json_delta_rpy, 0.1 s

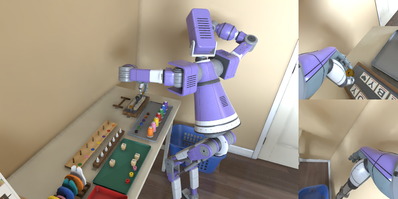R 452 -355 391, 0 0 -100, 100 0 0, 96, tips 15 -12 123, 21 106 124, 4 106 125, -13 107 122. L 518 103 69, 0 1 -100, -23 97 1, 20, tips 15 -29 124, 24 -64 125, 7 -64 125, -10 -42 56. Base. Camera -760 1061 893, 68 -55 -48, -59 -80 8

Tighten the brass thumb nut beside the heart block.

{"left": {"position": {"x": 0.0, "y": -0.1, "z": -0.4}, "rotation": {"roll": 0.1, "pitch": 0.0, "yaw": -11.1}, "grip": 0.05}}
